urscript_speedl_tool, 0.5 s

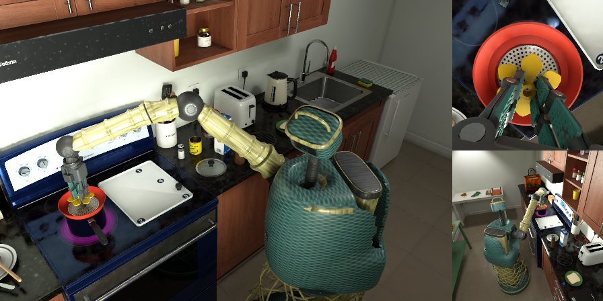R -579 1043 1188, 0 100 0, 96 0 -28, 21. Base. Camera 1224, 1 57 82, 100 -2 0

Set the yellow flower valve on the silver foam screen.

speedl(in_tool([0.003, 0.000, 0.012, 0.00, 0.00, 0.00]), a=5)
rq_move(254)
set_base([0.000, 0.000, 0.000])
